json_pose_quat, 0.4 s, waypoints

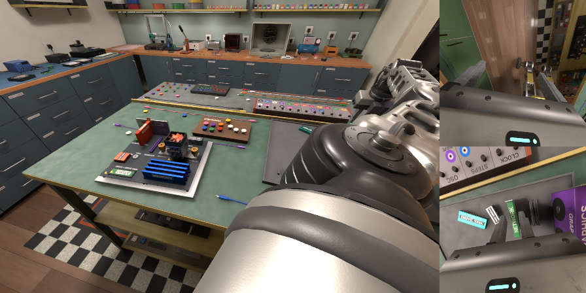R -37 -847 107, 9 -29 -95, -95 -30 0, 26. L 381 384 317, 0 0 -100, 0 -100 0, 110. Base. Head -55 40. Camera 89 -70 440, 44 -63 -64, -82 -57 0
{"right": {"position": [-0.037, -0.847, 0.107], "rotation": [0.092, 0.796, -0.585, 0.126], "gripper": 0.026}, "left": {"position": [0.381, 0.384, 0.317], "rotation": [0.000, 1.000, 0.001, 0.000], "gripper": 0.110}, "base": [0.000, 0.000, 0.000], "head": [-0.958, 0.697]}

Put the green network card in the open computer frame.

{"right": {"position": [-0.037, -0.843, 0.071], "rotation": [0.092, 0.794, -0.588, 0.126]}, "left": {"position": [0.380, 0.384, 0.317]}}
